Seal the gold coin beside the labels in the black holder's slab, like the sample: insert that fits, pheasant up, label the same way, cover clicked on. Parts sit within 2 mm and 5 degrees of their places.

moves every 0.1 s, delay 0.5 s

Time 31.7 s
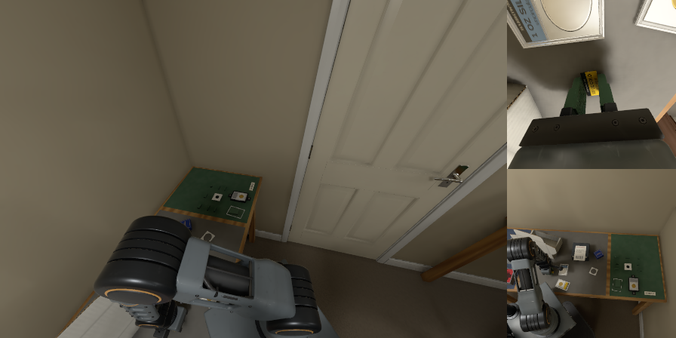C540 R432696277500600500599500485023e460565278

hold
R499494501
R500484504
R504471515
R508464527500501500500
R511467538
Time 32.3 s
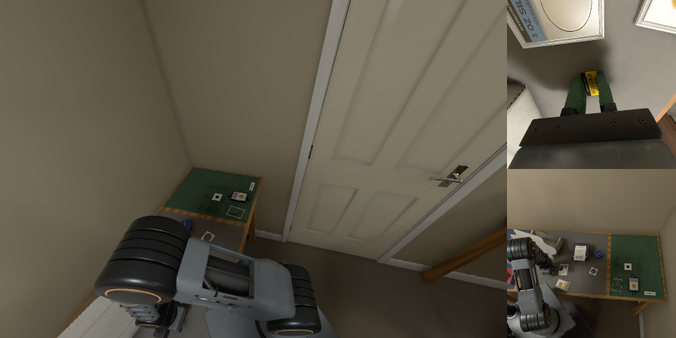C540 R432696277501600500599499485022e460565278

R513473545
R514479549
R515484551501501500500
R515487553
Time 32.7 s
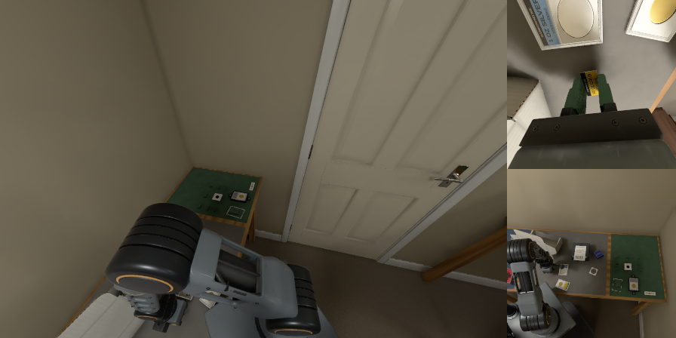C540 R434685283500600500599500484022e469557281

R515489553
R515491554501501499500
R515493554
R515495554
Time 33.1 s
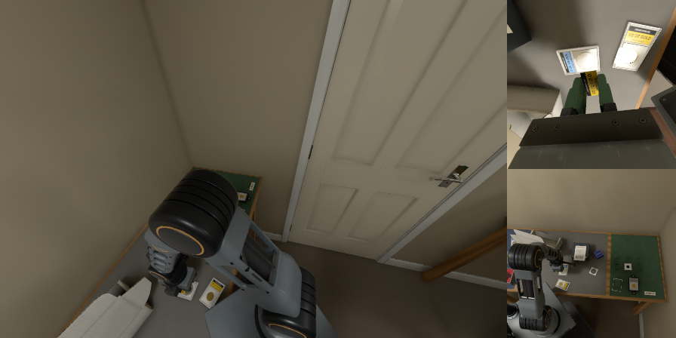C540 R440675304500600499599500483022e480551291

R515496554
R515497554
R515498554500501499500
R515500555
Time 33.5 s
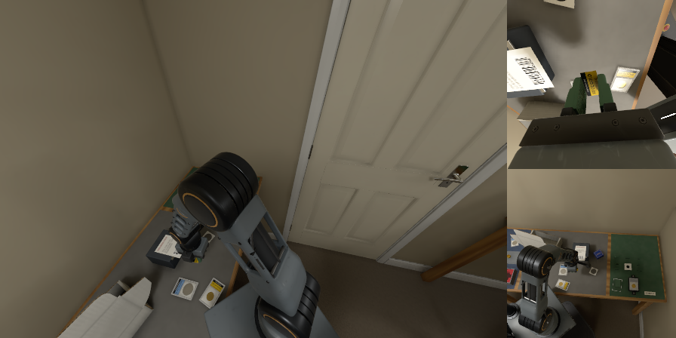C540 R446671327500600500598500482022e486550300

R515502555501501500500
R515503554
R515504554
R515506554501501499500
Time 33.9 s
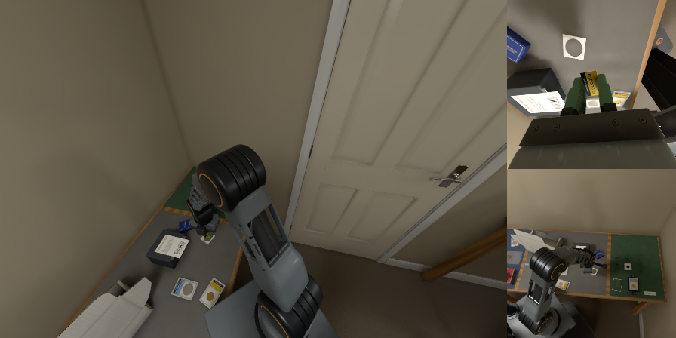C540 R452669350500600499598500482022e489553311

R514508553
R514510553
R514512553
R514516551500501500500
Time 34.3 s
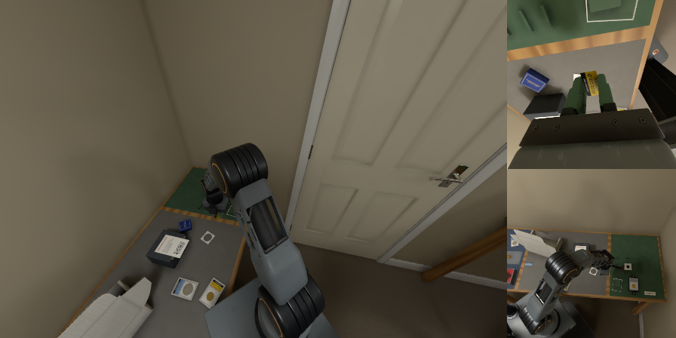C540 R458670374500600500598500481022e491560323

R513520548
R511525539
R508527529501501500500
R504523516
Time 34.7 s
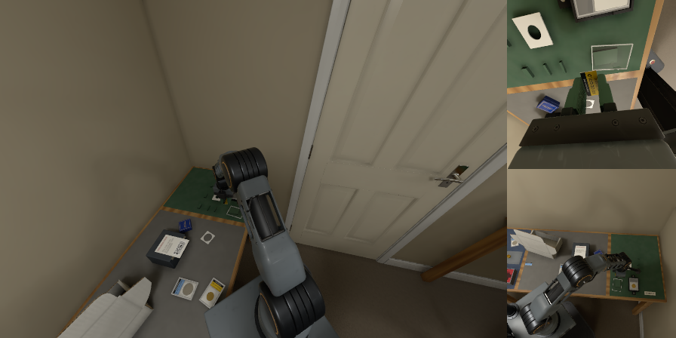C540 R464674397500600500598500480022e492572335

R501518507
R500510502
hold
hold
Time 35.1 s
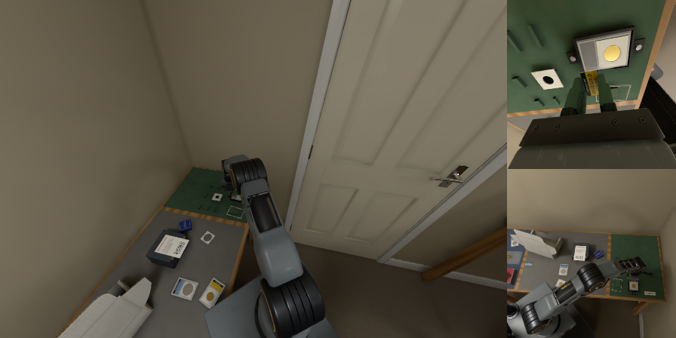C540 R469684413500600499598500479022e494589346

R500501501501500499500
R500504503
R500505503
R501506502
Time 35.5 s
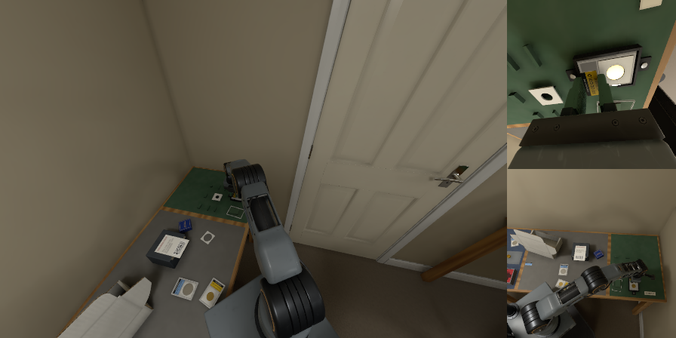C540 R469689415500600500598500478022e494594348

R501505501
R500504501
hold
hold
hold
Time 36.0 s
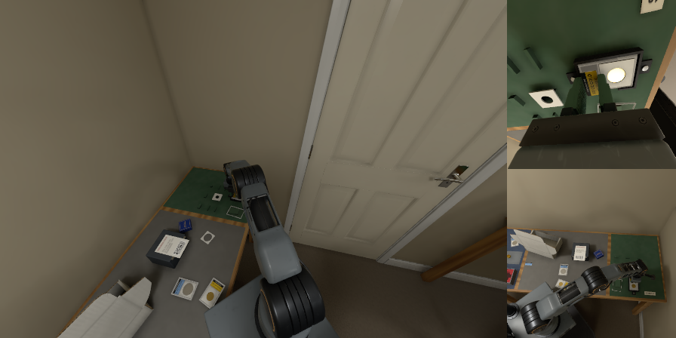C540 R469691416501600501598499478022e494596348

hold
R501500500501500501500
hold
hold
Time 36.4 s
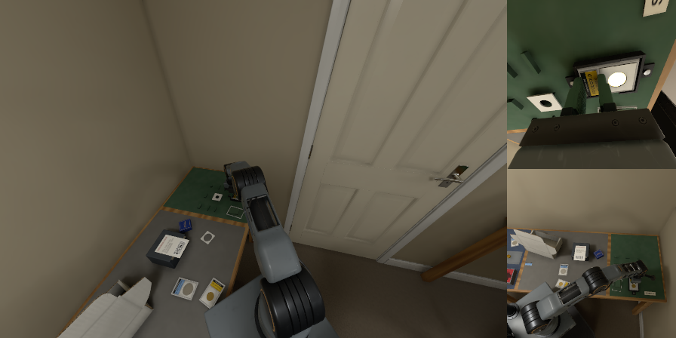C540 R470692417501600501598499478022e493597349

hold
R500500500500500500508
hold
hold
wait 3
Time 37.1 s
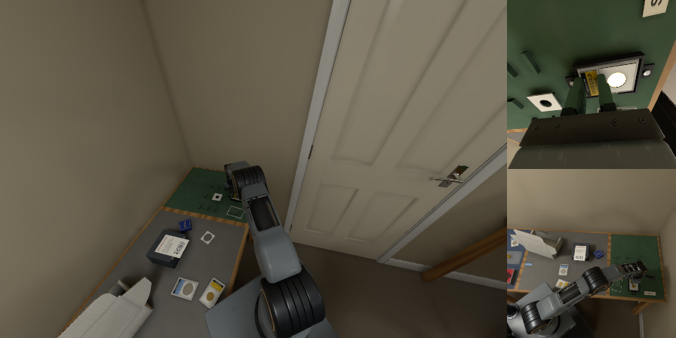C540 R470692417500600502598500478022e494596349

hold
hold
R500495500501499499500
R500490499503497498537
R499489497506493497500
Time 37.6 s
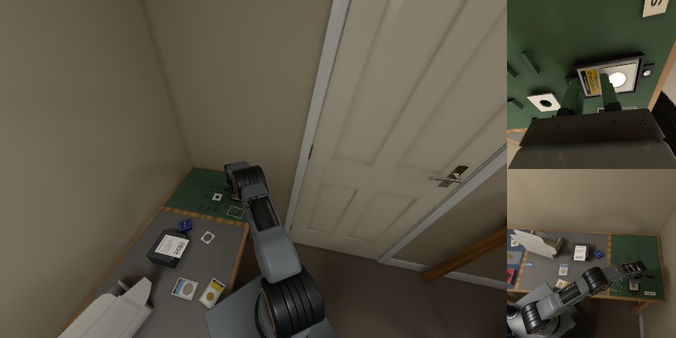C540 R470692417500600502598500478030e494596349

R499492496508490495500
R499493494509487494500
R500493493509486494500
R500494492509485495500
R500495491509485495500
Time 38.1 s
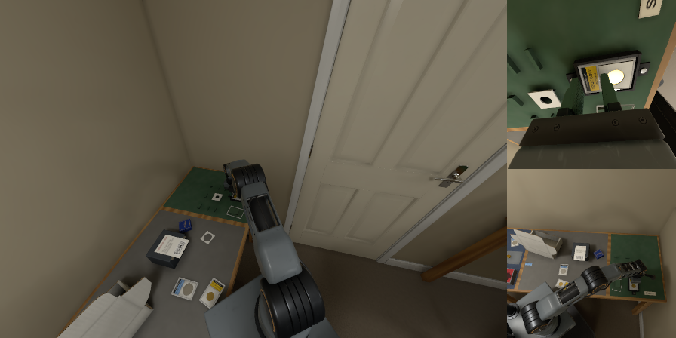C540 R470689416503600507599498484036e493591347

R501496490508484496500
R500496490507484497500
R500496489507484498500
R501497488507483499500
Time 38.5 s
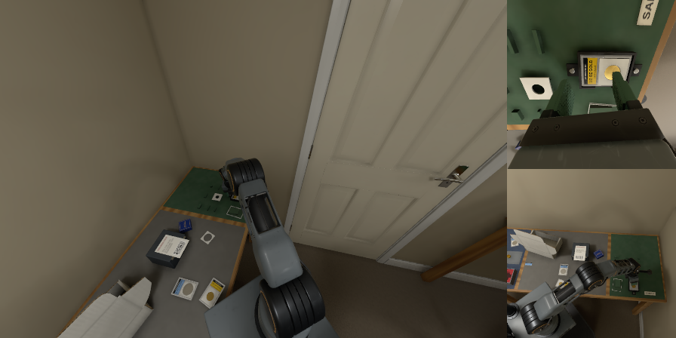C540 R470686413508597521600491504067e491583342

R501498488506483500500
R501498488505483501500
R501498488505482502500
R502498487504482503500
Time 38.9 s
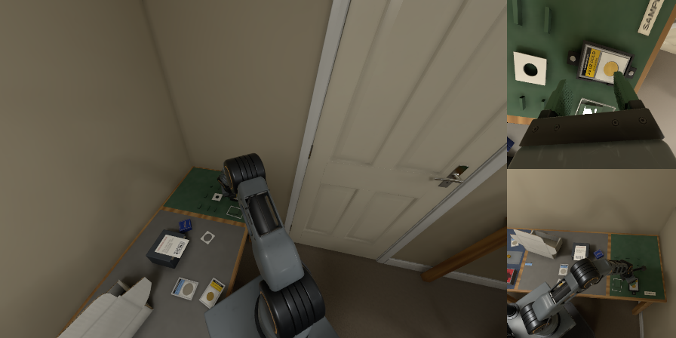C540 R470684409505594534595485526067e492576338

R501499486503483504500
R502499487503483505500
R502500487502483506500
R502500486501483507500
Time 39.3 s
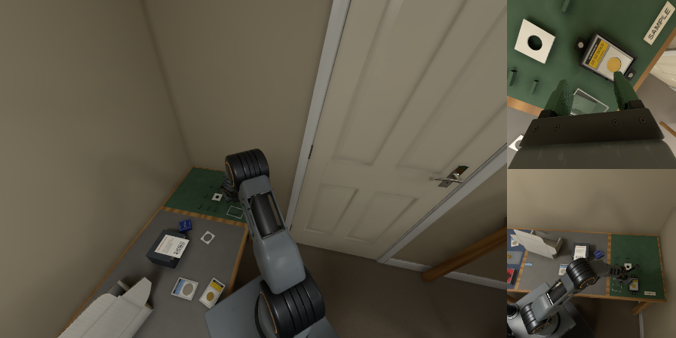C540 R470683403494590542585483549067e494570335

R502501486501483508500
R502501487500484508500
R502501488499484508500
R502501488499484508500
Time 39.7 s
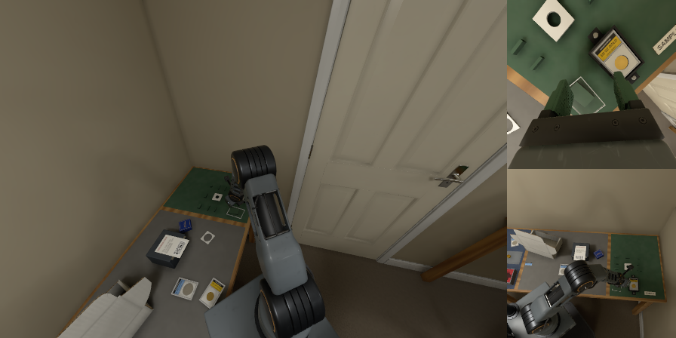C540 R471683398476587543571486569067e499567334

R502501491499485508500
R501501493499487508500
R501501496499491506500
R501502497500494504500
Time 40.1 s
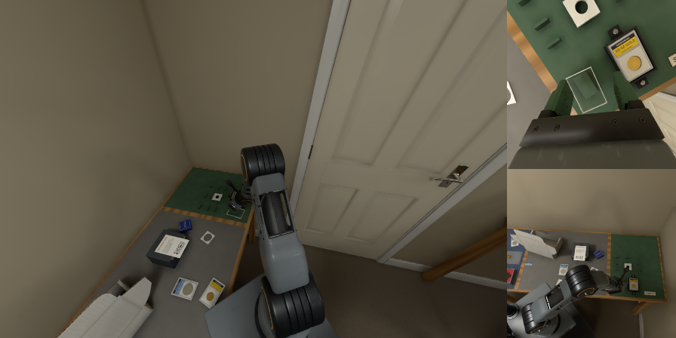C540 R472683392456583534552493585067e504567335

hold
hold
hold
R497504501
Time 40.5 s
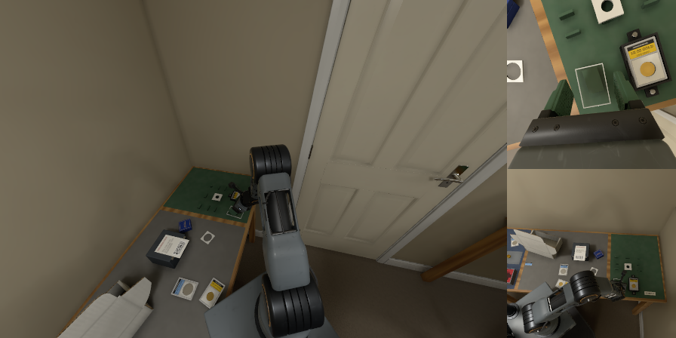C540 R472683388441577523536499593067e508569338

R494508502
R493513503
R494515503499499500500
R496513502
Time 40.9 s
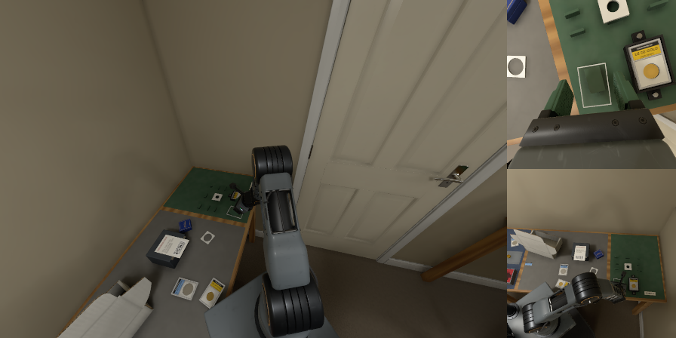C540 R472683388439576522534500594067e509570338

R499509501500500500500
R500504500
R500501500
hold
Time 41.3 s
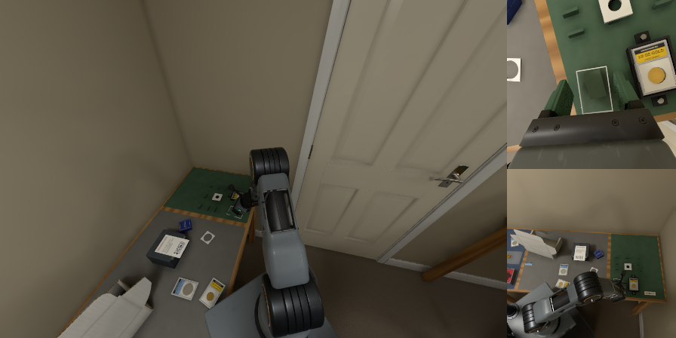C540 R470689389439577521533500594067e507574341

hold
R500500500500500500497
hold
hold
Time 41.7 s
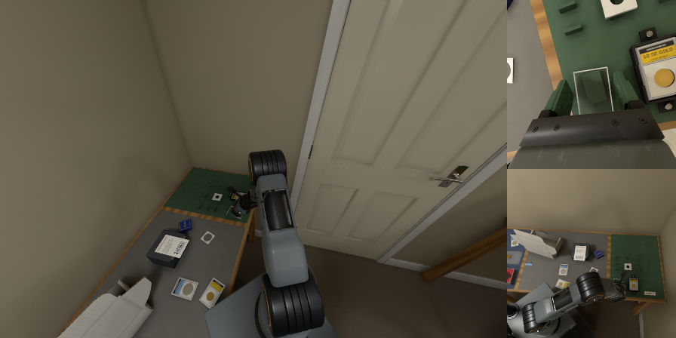C540 R469691389439577521533500594067e507576343

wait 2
R500500500500500500497
hold
R500500500500500500497
hold
R500500500500500500497
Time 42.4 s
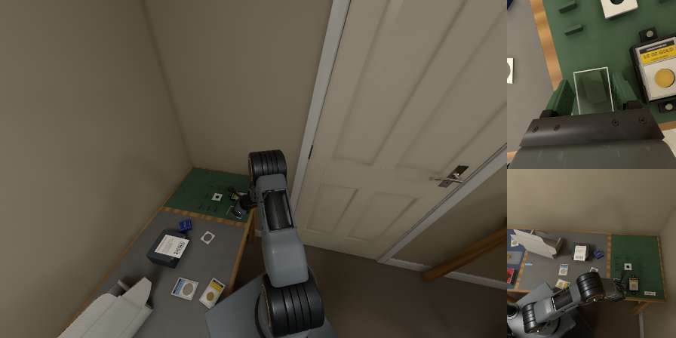C540 R469691389439577521533500594064e507576343

hold
hold
hold
hold
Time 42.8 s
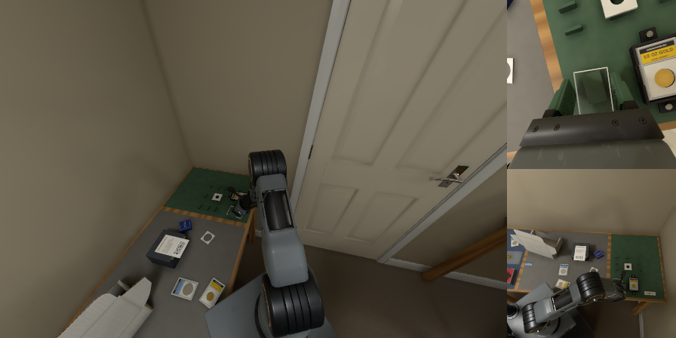C540 R469691389439577521533500594058e507576343

R501492501
R502485505500499500500
R505481518500497500500
R508483531500496500500
R511489540500495500500
R511496542500495500500
R510501538500496500500
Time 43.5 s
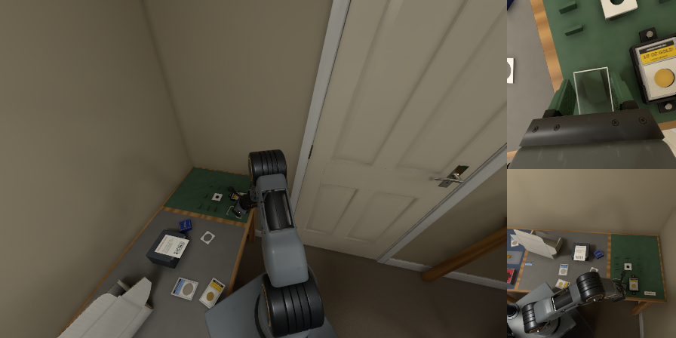C540 R470689390439577521533500594058e507574341

R508505530500497500500
R505507519500498500500
R502508509
R501506503
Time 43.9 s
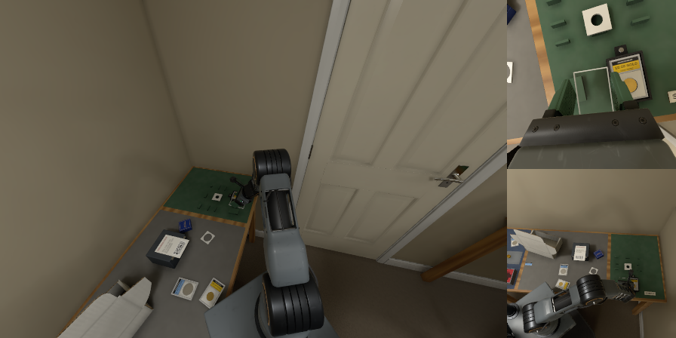C540 R473683404438576517526500596058e511578345

R501502500501500500500
hold
hold
R494501502
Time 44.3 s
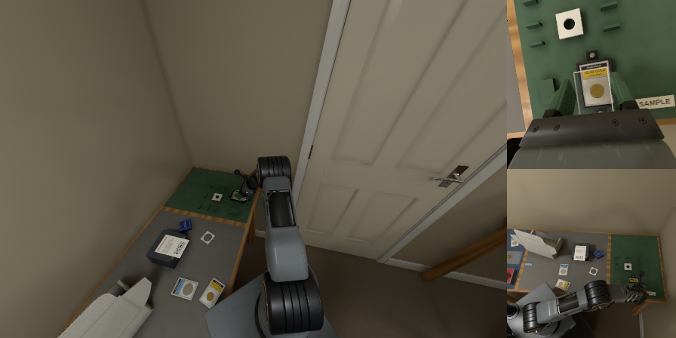C540 R476685415437577514522501598058e513587349

R489503503499500500500
R489504502
R493504501
R497504501
